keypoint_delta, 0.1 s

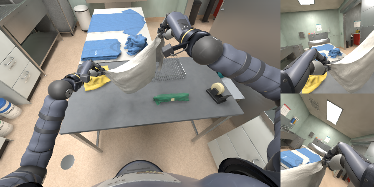R 83 239 471, -31 66 69, -18 -75 64, 0, tips 15 38 125, 22 50 125, 4 49 126, -13 47 122, -27 49 109. L -186 417 432, 50 73 47, 16 45 -88, 0, tips 13 -43 125, 22 -50 126, 5 -51 125, -13 -47 122, -27 -49 110. Base. Head -6 54. Camera 1531, 0 81 58, 100 0 0

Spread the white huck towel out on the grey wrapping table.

R504510502503508492502502499t504533484i496480491m501490494r500501500l500500500 L494474495482508506481502513t505468484i496518491m500508496r500499500l500500500 B500500500 E499500
